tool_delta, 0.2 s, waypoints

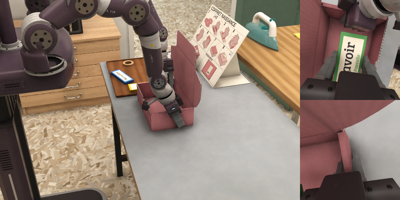R 101 808 1168, 39 92 9, 24 0 -97, 13. L 40 722 1276, 9 94 -33, -97 0 -24, 59. Base. Camera 1632, -1 52 86, 100 2 0

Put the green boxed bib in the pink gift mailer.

R500500500500500500491 L491499539500500500492 B500500500
